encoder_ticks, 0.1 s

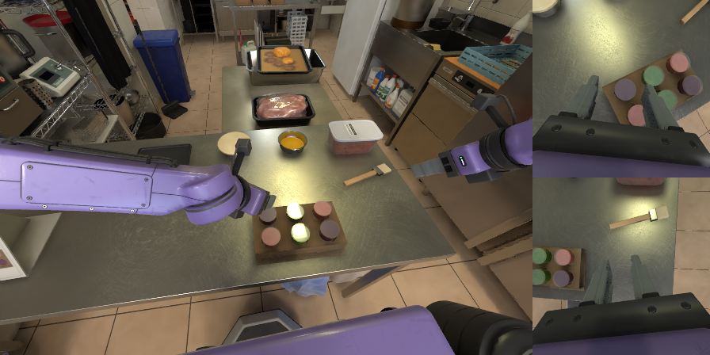R joints 110 114 102 133 66 106 -23, 367 -420 233, 50 9 -86, 17 -98 0, 30. L joints 133 27 67 131 67 56 58, 402 -38 171, 47 -38 -80, -62 -78 0, 64. Torso joints 744. Base. Head -10 51. Camera 125 -13 575, 62 -10 -77, -17 -99 0
3296,3349,3208,3566,2802,3251,1788,30,3565,2354,2809,3536,2805,2684,2709,64,744,0,0,2048,1939,2626

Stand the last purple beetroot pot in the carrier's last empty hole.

3295,3349,3208,3566,2801,3252,1788,30,3599,2527,2743,3572,2864,2673,2532,64,744,0,0,2048,1940,2626
